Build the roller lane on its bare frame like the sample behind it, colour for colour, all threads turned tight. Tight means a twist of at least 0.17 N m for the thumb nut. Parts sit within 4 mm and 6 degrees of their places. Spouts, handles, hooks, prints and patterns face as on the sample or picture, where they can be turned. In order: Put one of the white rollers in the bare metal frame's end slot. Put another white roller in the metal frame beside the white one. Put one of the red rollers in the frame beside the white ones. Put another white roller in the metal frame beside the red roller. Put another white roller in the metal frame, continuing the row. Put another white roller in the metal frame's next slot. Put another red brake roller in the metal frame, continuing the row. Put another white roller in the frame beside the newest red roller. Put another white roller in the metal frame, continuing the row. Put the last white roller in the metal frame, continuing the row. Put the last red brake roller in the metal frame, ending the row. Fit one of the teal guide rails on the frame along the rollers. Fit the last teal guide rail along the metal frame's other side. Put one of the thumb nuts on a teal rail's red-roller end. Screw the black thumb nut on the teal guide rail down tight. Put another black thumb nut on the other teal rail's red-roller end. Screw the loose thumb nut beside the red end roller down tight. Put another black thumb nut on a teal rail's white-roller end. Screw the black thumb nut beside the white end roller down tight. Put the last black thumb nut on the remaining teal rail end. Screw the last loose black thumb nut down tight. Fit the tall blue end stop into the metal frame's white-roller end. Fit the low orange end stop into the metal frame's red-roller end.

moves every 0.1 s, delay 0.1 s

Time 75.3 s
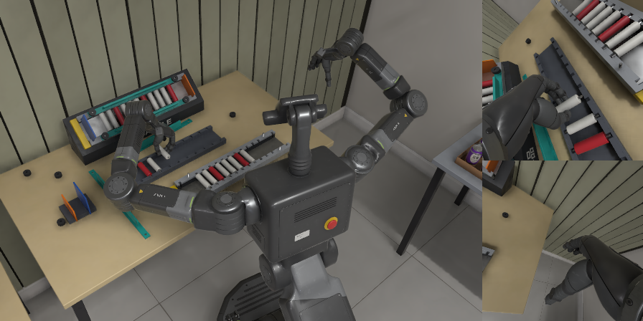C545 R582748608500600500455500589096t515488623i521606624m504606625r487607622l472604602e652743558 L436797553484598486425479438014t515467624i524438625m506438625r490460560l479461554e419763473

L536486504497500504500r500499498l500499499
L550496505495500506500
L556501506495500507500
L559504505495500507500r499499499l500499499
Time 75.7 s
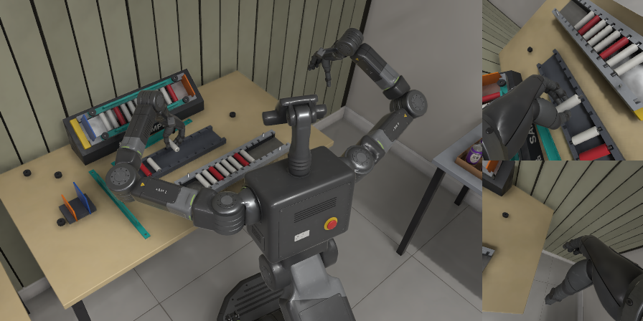C545 R582748608500600500455500589096t515488623i521606624m504606625r487607622l472604602e652744558 L450790555479596482426472439014t515467624i524437625m506438625r490459557l479460552e422758481

L559505505495500506500
L559505505494500506500
L558505506494500506500e526492539
L558504506495500507500
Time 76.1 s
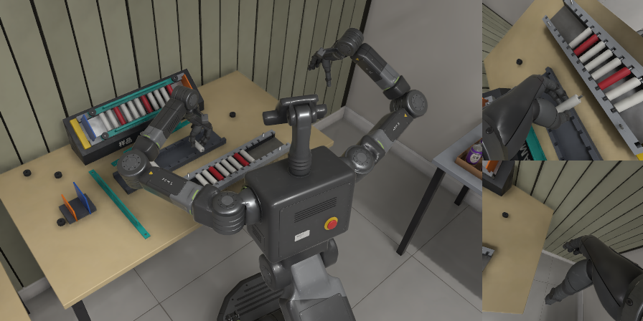C545 R582748608500600500455500589096t515488623i521606624m504606625r487607622l472604602e652744558 L470792557471593476428462441014t515467624i524437625m506438625r490458557l478459551e428758492

L557504505495500507500
L557505505495500506500
L558505505495500506500
L558506505495500506500
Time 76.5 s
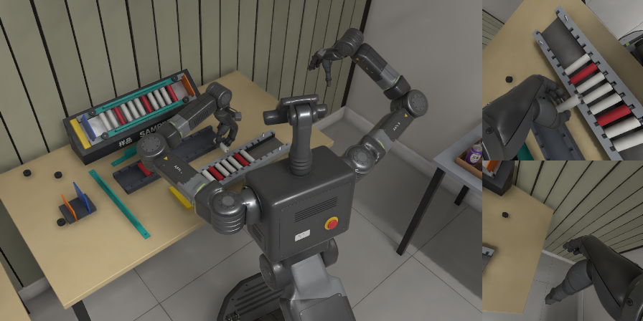C545 R582748608500600500455500589096t515488623i521606624m504606625r487607622l472604602e652743558 L496794560462587468433450445014t515467624i524437625m506438625r490458557l478459551e445754511

L557507505495500506500e549494534
L551510504496500506500
L543514503497500505500
L527516502498500503500
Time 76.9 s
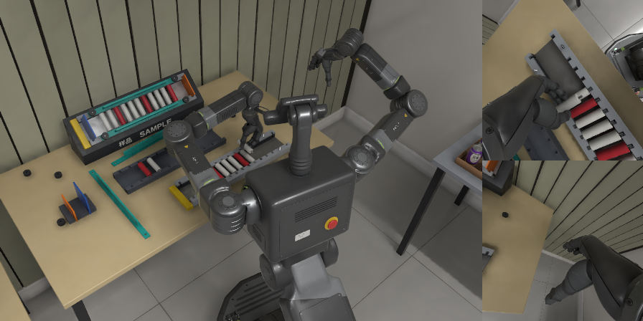C545 R582749608500600500455500589096t515488623i521606624m504606625r487607622l472604602e652744558 L515797561455581463437442449014t515467624i524437625m506438625r490458557l478459551e459753521

L512516500e514502506
L502510499500500500500e504498502
hold
hold
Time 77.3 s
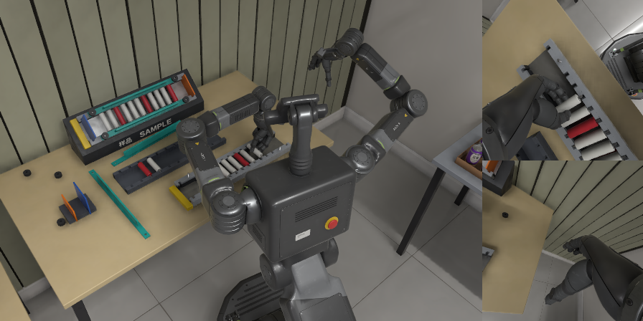C545 R582748608500600500455500589096t515488623i521606624m504606625r487607622l472604602e651744559 L522803562453579461439439450014t515467624i524437625m506438625r490458557l478459551e466753524

hold
hold
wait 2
L499499498
hold
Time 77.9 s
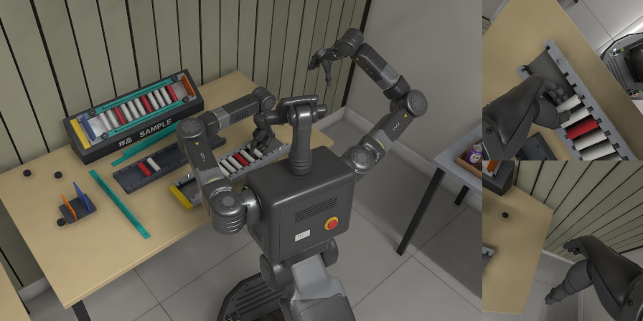C545 R582748608500600500455500589096t515488623i521606624m504606625r487607622l472604602e651744559 L522803562453579461439439450014t515467624i524437625m506438625r490458557l478459551e466753524

hold
L499499499
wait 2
L498502498
L497505498
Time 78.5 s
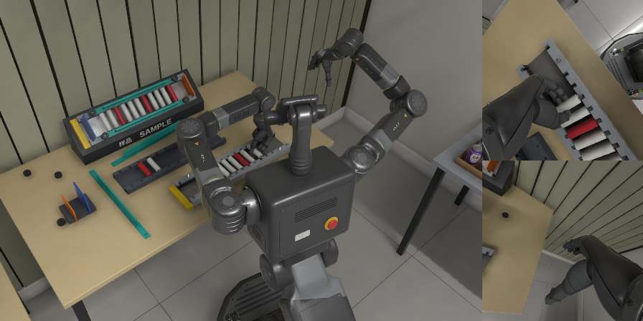C545 R582748608500600500455500589096t515488623i521606624m504606625r487607622l472604602e651744559 L522804562453579461439439450014t515467624i524437625m506438625r490458557l478459551e466754524

L497507498
L498506499t501489497i499506499m500507498r500499499l500499500
L499504499t500496499i500502499m500502499l500499500
Lt500501500i500499500m500499500r500501500l500501500
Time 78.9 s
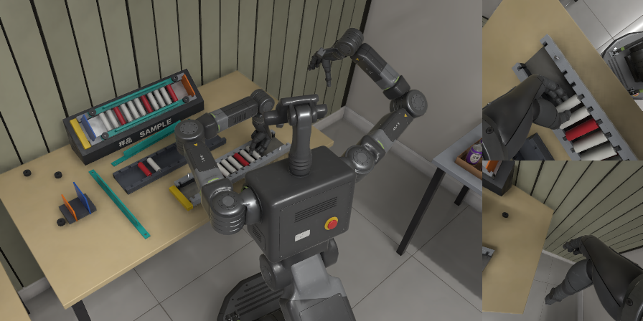C545 R582748608500600500455500589096t515488623i521606624m504606625r487607622l472604602e651744559 L521806562453579461439439450015t515467624i524437625m506437625r490457556l478458551e465755524

Lt500502500i500499500r500501500l500501500
L499499498t500502500i500498500m500498500
Lt500503500i500498500m500498500
hold
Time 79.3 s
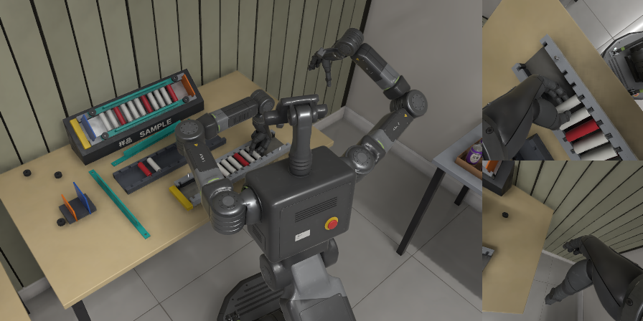C545 R582748608500600500455500589096t515488623i521606624m504606625r487607622l472604602e651744559 L521807562453579461439439450017t515468624i524435625m506436625r490458556l478459551e465755524

Lm500498500
L500499499t500503501i500501500
L503493501t500504501m500498500
L505486504
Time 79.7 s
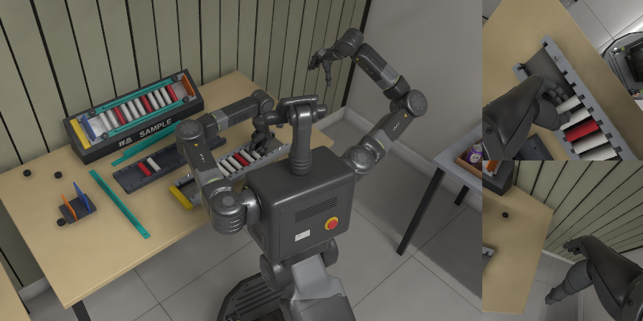C545 R582748608500600500455500589096t515488623i521606624m504606625r487607622l472604602e651744559 L521806562453579461439439450021t515470624i524435625m506434625r490458556l478459551e466755524

L499477503501500499500r500500502l501500501e503482500
L487473500502500498500i500499500r500499504l501500503e490480494
L467477495503500496500t500501500r500501505l501501503e470486485
L450488491504500495500l501501506
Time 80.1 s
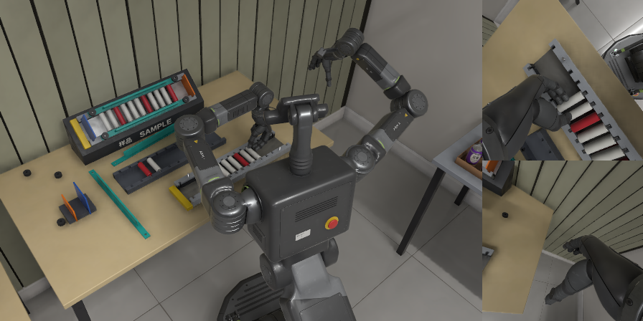C545 R582748608500600500455500589096t515488623i521606624m504606625r487607622l472604602e652743558 L517797563455581463437441449023t515472624i524434625m506433625r490458560l478460554e462749522

L440495489505500494500i500499500r500503504
L439497488505500494500l500500503
L441498488505500494500r500500502l500500502
L442498488505500494500r500500502
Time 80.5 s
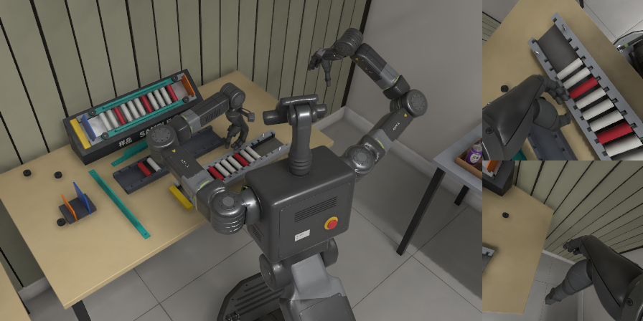C545 R581748608500600500455500589096t515488623i521606624m504606625r487607622l472604602e652743558 L497796560461586468433449445024t515473624i524434625m506433625r490461564l478460558e446751512

L441499488505500494500e462507458
L440499488504500494500r500499502e467506458
L440499489504500494500r500499501e471506457
L441499489505500494500
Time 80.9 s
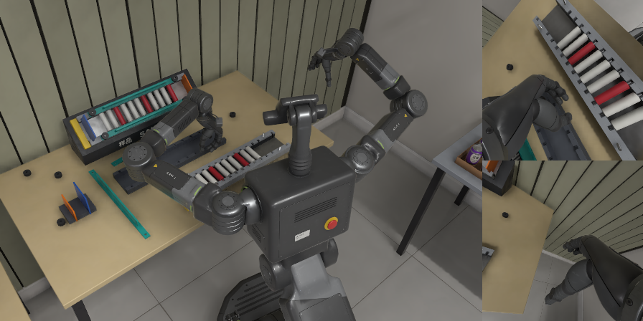C545 R582748608500600500455500589096t515488623i521606624m504606625r487607622l472604602e652744558 L474796555468591474429459442024t515473624i524434625m506433625r490460566l478460559e430754495

L440499488505500494500
L440499488505500494500
L440499488505500494500
L441501488505500494500
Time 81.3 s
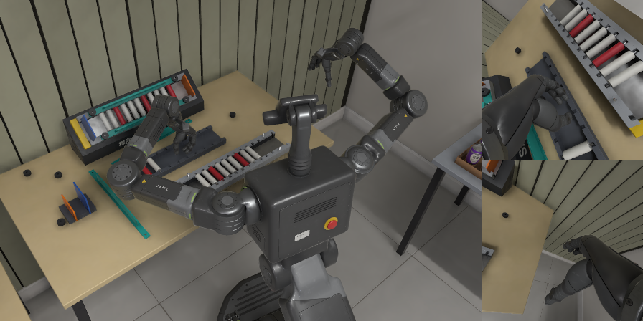C545 R582748608500600500455500589096t515488623i521606624m504606625r487607622l472604602e652744558 L451796552476595480426469440024t515473624i524434625m506433625r490460566l478460559e421757479

L447505489504500495500e493504475
L454509490504500496500e495503480
L469513492
L483515494501500499500
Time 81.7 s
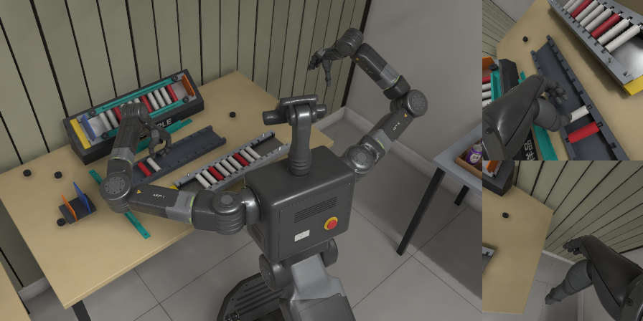C545 R582748608500600500455500589096t515488623i521606624m504606625r487607622l472604602e652743558 L431799548483598486425478438024t515473624i524434625m506433625r490460566l478460559e418759468

L494510497
hold
hold
hold
hold
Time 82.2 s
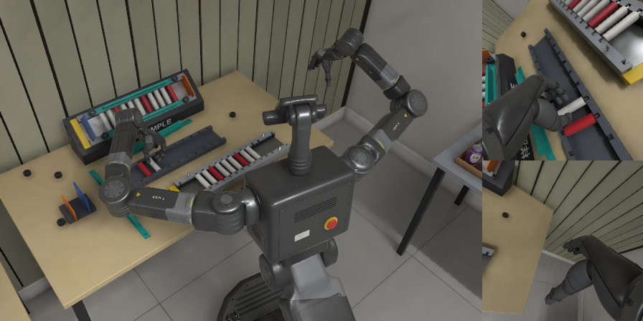C545 R582748608500600500455500589096t515488623i521606624m504606625r487607622l472604602e652743558 L428803547483598486424478438024t515473624i524434625m506433625r490460566l478460559e417761465

hold
L502499500
hold
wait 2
L500505498501500499500
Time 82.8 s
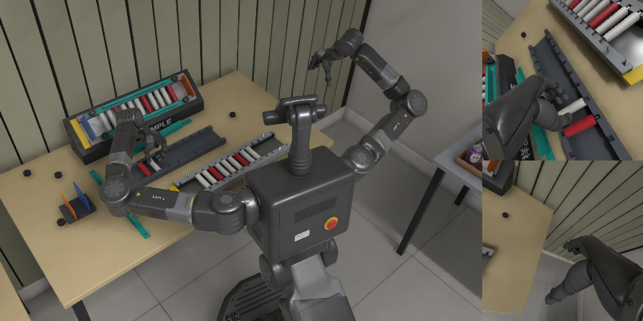C545 R582748608500600500455500589096t515488623i521606624m504606625r487607622l472604602e652743558 L429803547483598486424478438024t515473624i524434625m506433625r490460566l478460559e417761466

L500511497
L499515496
L498514496
L498509497
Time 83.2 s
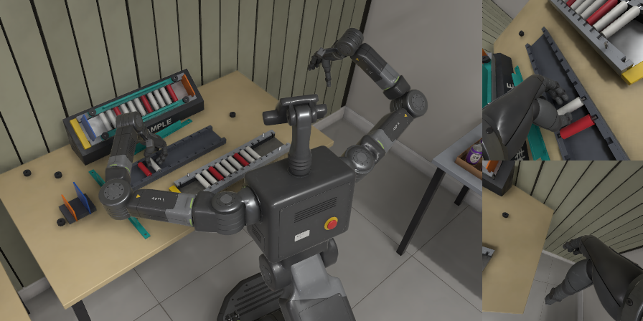C545 R582748608500600500455500589096t515488623i521606624m504606625r487607622l472604602e652743558 L428807547484598487424479438024t515473624i524434625m506433625r490460566l478460559e417763464

hold
hold
Lt500498500i500502500m500502500
Lt500496500i500504500m500505500
Lt500496500
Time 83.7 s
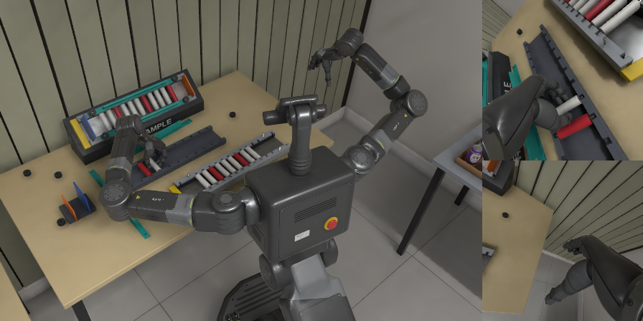C545 R582748608500600500455500589096t515488623i521606624m504606625r487607622l472604602e652743558 L428809546484598487424479438021t515471624i524435625m506435625r490460566l478460559e417764464

Lt500499500i499500500m500501500
Lt501495499i499502500m500502499r500500499
Lt501488497i499505499m500505498r500500497l501500498
L500498500t502484495i499507498m500507497
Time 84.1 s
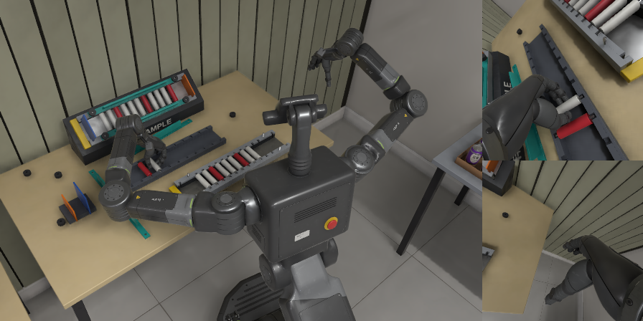C545 R582748608500600500455500589096t515488623i521606624m504606625r487607622l472604602e652743558 L428809546484598487424479438017t515469624i523437625m506437625r490460565l478460559e417764464

L501491500i499507498r500500497l501500497
L501483500t501485495i499508497m499508497r500500497
L501473501l500500498
L501466501r500500497l500500498
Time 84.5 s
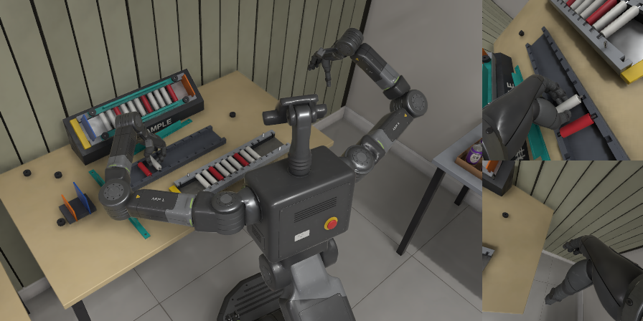C545 R582748608500600500455500589096t515488623i521606624m504606625r487607622l472604602e652743558 L428805546484598487424479438014t515467624i523438625m506438625r490460562l479460556e417763464

L502462501i499508498l500500498
L505464501m500508497r500499497l500499498
L521475505499500502500e502487512
L539487508497500504500r500499498l500499498e504489517
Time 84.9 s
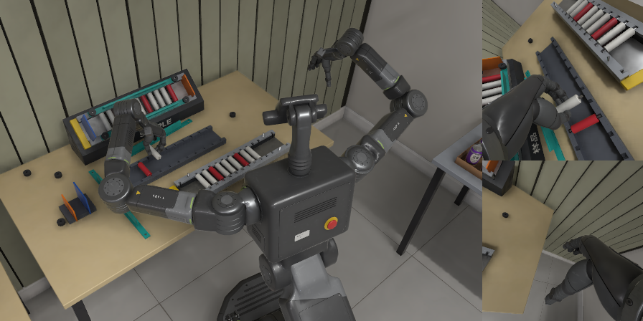C545 R582748608500600500455500589096t515488623i521606624m504606625r487607622l472604602e652743558 L429792547484598487424479438014t515467624i523438625m506438625r490460559l478460553e417759466

L553498510495500505500e507493525
L557501511495500506500e509495529
L559504511495500506500r500499499l500499499e512496533
L560504511496500506500e515495536
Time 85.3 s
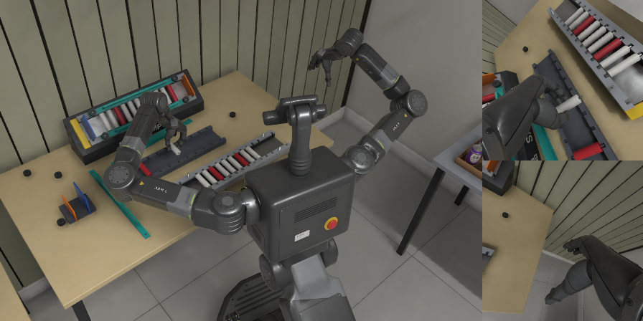C545 R582748608500600500455500589096t515488623i521606624m504606625r487607622l472604602e652743558 L449791551477595481426470440014t515467624i523438625m507438625r490459557l478459552e420755475

L559503511496500505500e518494538
L559504511496500505500r499499499
L558504511495500505500
L558504511496500506500
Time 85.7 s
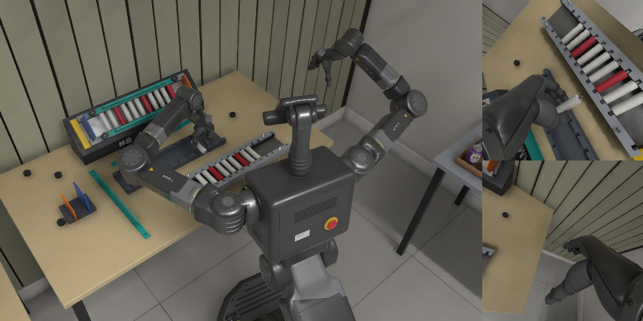C545 R582748608500600500455500589096t515488623i521606624m504606625r487607622l472604602e652744558 L475793557469591474429459442014t515467624i523438625m507438625r490458556l478458551e429753494

L558504510496500506500
L558504510496500506500e539492541
L557504510495500505500e544490540
L558504511495500505500
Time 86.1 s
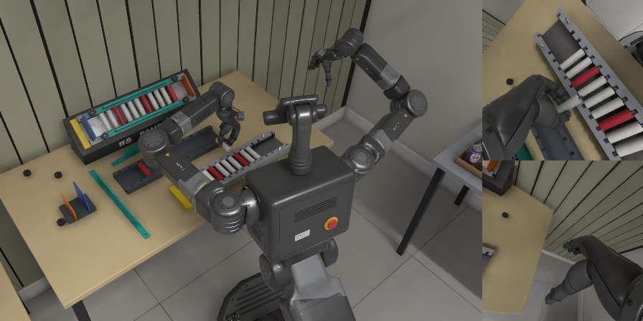C545 R582748608500600500455500589096t515488623i521606624m504606625r487607622l472604602e652743558 L495794561462587469433451445014t515467624i523438625m507438625r490458556l478458551e440751507

L557505511496500505500
L557506511496500506500
L552509509496500505500
L545513507497500504500
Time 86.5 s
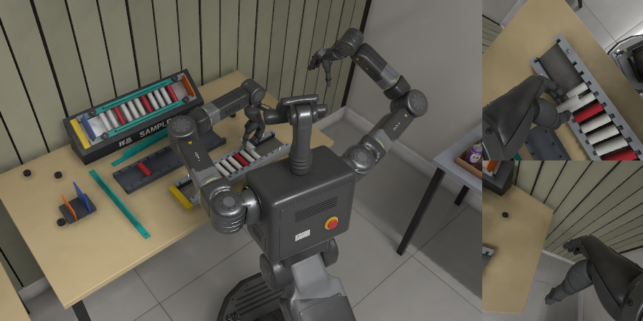C545 R582748608500600500455500589096t515488623i521606624m504606625r487607622l472604602e652743558 L518797565456582463437442448014t515467624i523438625m507438625r490458556l478458551e460749521

L528516504499501502500
L513516501500501501500
L503510500500500500500
L500504499
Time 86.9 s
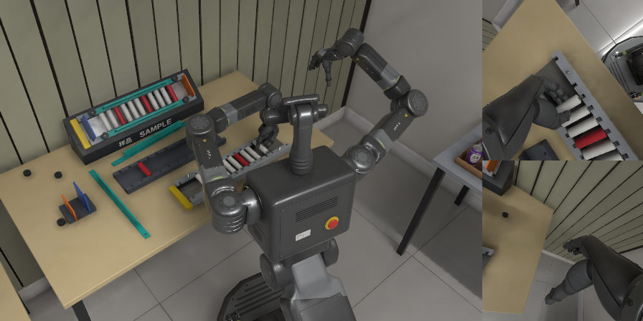C545 R582748608500600500455500589096t515488623i521606624m504606625r487607622l472604602e652743558 L528803567453579462438439450014t515467624i523438625m507438625r490458556l478458551e473751526

hold
hold
hold
hold
hold
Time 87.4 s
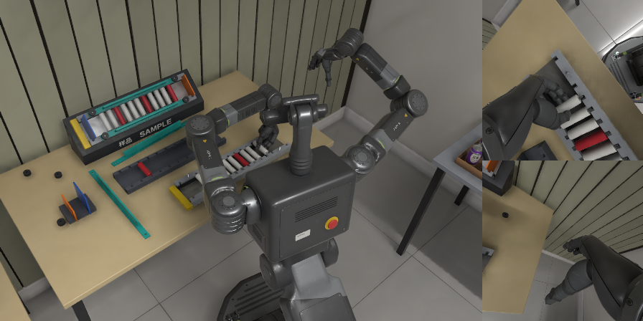C545 R582748608500600500455500589096t515488623i521606624m504606625r487607622l472604602e652743558 L528803567453579462438439450014t515467624i523438625m507438625r490458556l478458551e474752527

L498498498
hold
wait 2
L499502498
L498506498
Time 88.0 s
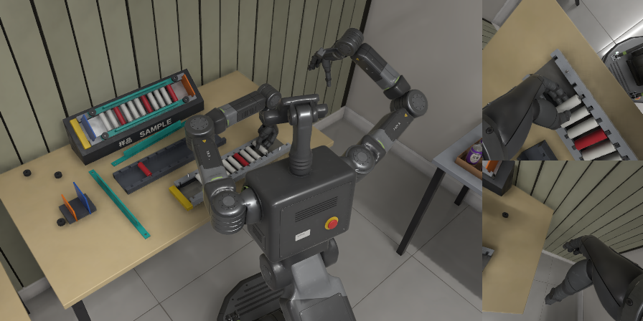C545 R582748608500600500455500589096t515488623i521606624m504606625r487607622l472604602e652743558 L528803567453579462438439450014t515467624i523438625m507438625r490458556l478458551e473752526

L498508498
L498507498t501489497i499506498m499506498r500499500e501500501
Lt500496499i500502499m500502499e501498501
Lt500501500i500499500m500499500r500501500
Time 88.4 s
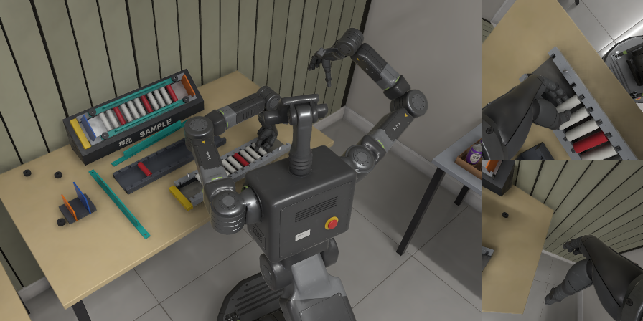C545 R582748608500600500455500589096t515488623i521606624m504606625r487607622l472604602e652743558 L527806566453579461438439450014t515467624i523438625m506438625r490458556l478458551e473753526

Lt500501500i500499500r500501500
Lt500502500i500498500m500498500
Lt500503500i500498500m500498500
Li500498500
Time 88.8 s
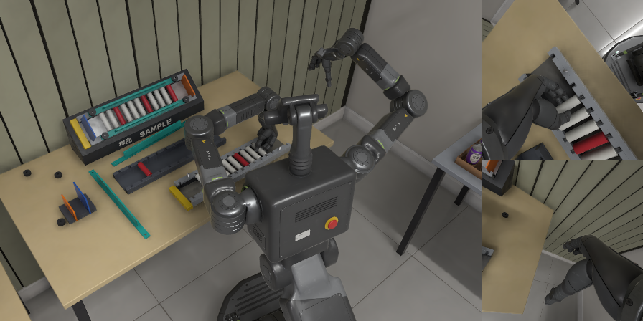C545 R582748608500600500455500589096t515488623i521606624m504606625r487607622l472604602e652743558 L527806566453579462438439450018t515468624i523436625m506436625r490458556l478458551e472753526

Lt500503500i500499500
L500499499
L503493502t500503501m500499500
L505486504
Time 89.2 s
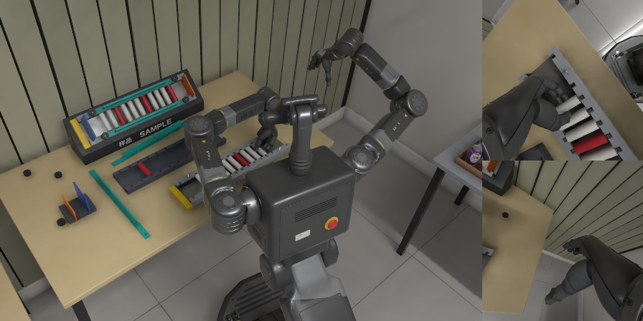C545 R582748608500600500455500589096t515488623i521606624m504606625r487607622l472604602e652743558 L527806566453579461438439450021t515470623i524434625m506435625r490458556l478458551e473753526

L498476502501500500500r500501502l500501502
L485473498502500499500r500501503
L465478492503500497500i500499500r500501507l501502505
L449487487504500495500l501501503
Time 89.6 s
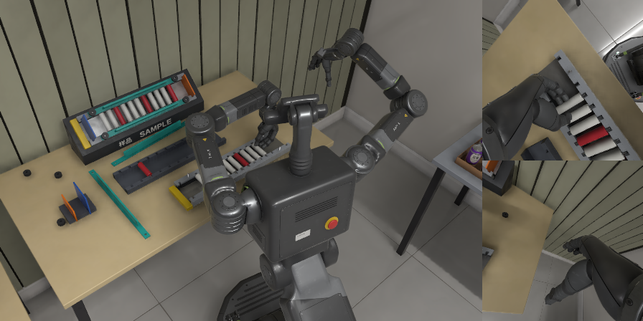C545 R582748608500600500455500589096t515488623i521606624m504606625r487607622l472604602e651743558 L525798567453580463438440449024t515473624i524434625m506434625r490459558l478459553e468749524

L440495484504500494500t500501500e442503471
L439498483504500494500r500500502l501501503e444504466
L439499483504500495500r500500502
L440499483504500495500r500500502
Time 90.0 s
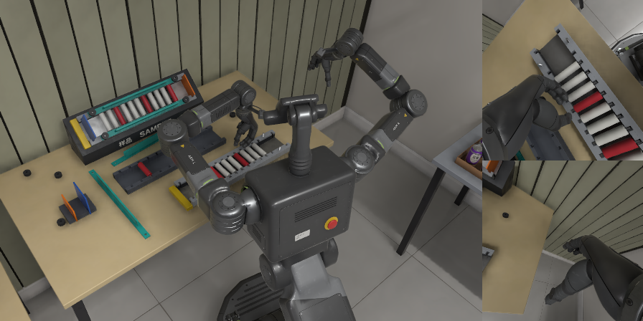C545 R581748608500600500455500589096t515488623i521606624m504606625r487607622l472604602e652743558 L505796563459585467434448446025t515473624i524433625m506434625r490460563l479460556e450750515

L440499483504500495500r500500502l500500502
L439498483504500494500
L440499483504500494500e465506454
L439499483504500495500
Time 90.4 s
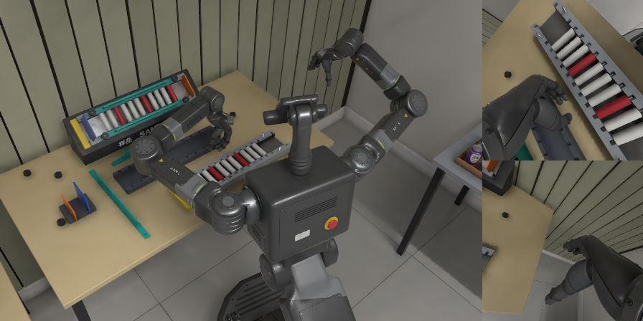C545 R582748608500600500455500589096t515488623i521606624m504606625r487607622l472604602e652743558 L482796557466590472430456444025t515473624i524433625m506434625r490460566l479461559e433754498

L439499484504500495500
L441498484504500495500
L440499484505499495500
L440499484505499495500
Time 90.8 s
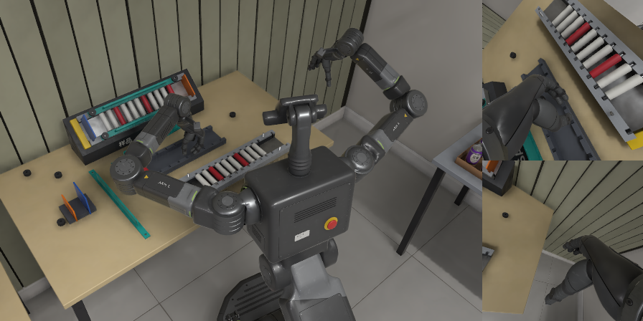C545 R582748608500600500455500589096t515488623i521606624m504606625r487607622l472604602e652744558 L458796551472593477427464441025t515473624i524433625m506434625r490460566l479461560e422756480

L439500483504500495500e490503465
L441500483504500495500e492501468
L445504484504500495500e495503474
L453509486503500496500e497507481
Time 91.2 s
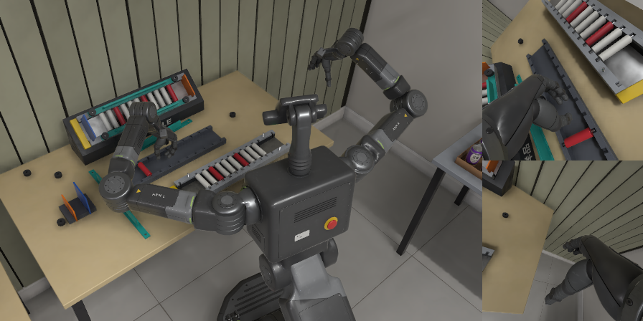C545 R582748608500600500455500589096t515488623i521606624m504606625r487607622l472604602e652743558 L435797545480596483425474439025t515473624i524433625m506434625r490460566l479461560e417758466

L468513490502500498500e498504488
L483516493501500499500e499506493
L494510497
hold
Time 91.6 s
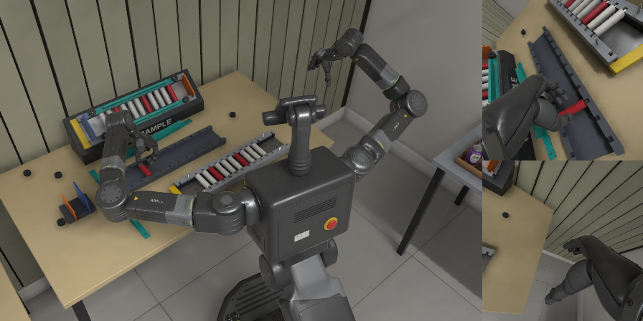C545 R582748608500600500455500589096t515488623i521606624m504606625r487607622l472604602e652744558 L421802541484598486424479438025t515473624i524433625m506434625r490460566l479461560e416760460

hold
hold
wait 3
L501499500
hold
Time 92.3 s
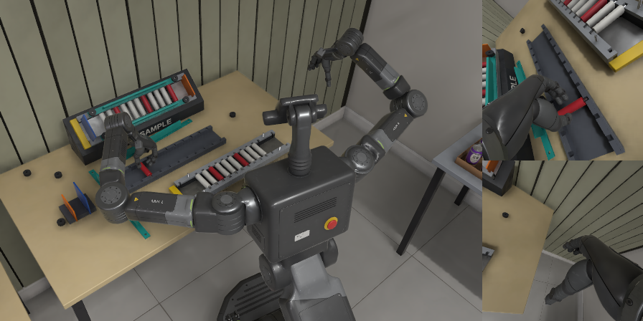C545 R582748608500600500455500589096t515488623i521606624m504606625r487607622l472604602e652743558 L421803541484598487424479438025t515473624i524433625m506434625r490460566l479461560e416761459

hold
L501499499
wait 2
L500505498
L500512497
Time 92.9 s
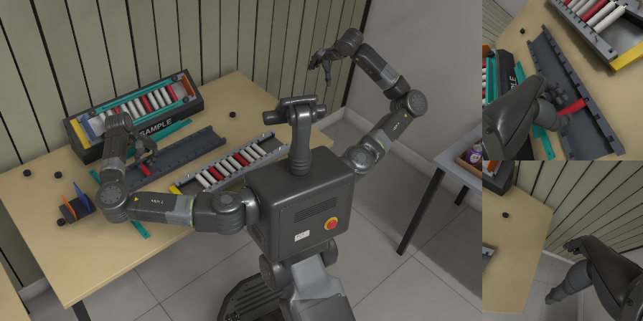C545 R582748608500600500455500589096t515488623i521606624m504606625r487607622l472604602e652743558 L421803541484598487424479438025t515473624i524433625m506434625r490460566l479461560e416761459

L499516496
L498514497
L498508498501499500500
hold
